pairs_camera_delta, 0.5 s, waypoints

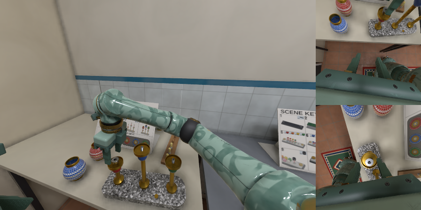R -167 186 395, -13 92 38, 26 -34 90, 48. L -289 234 234, 23 66 72, 89 15 -42, 45. Base. Head -36 20. Camera 481, 0 -94 -34

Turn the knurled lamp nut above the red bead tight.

R: position x=+2 y=-3 z=+1 rotation rx=-1.7 ry=-5.2 rz=-10.2 | L: position x=+0 y=+0 z=+1 | base forward=+0 left=+0 turn_left=+0.1 | head pan=+0.1 tilt=+0.0
